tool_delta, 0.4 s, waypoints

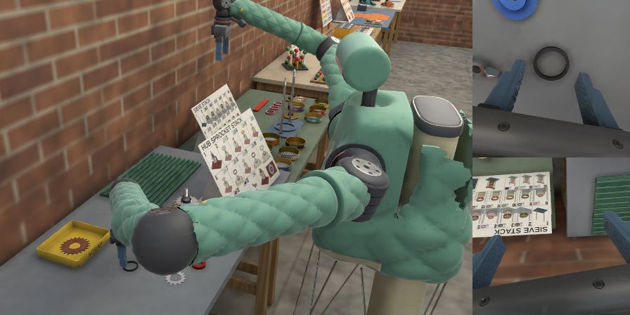R -38 478 1936, 0 100 0, -20 0 -98, 110. L -275 878 1119, 0 100 0, -36 0 -93, 57. Base. Camera 1738, 2 44 90, 100 -4 0

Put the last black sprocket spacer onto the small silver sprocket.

R500501500500500500500 L500500527500500500500 B500500500
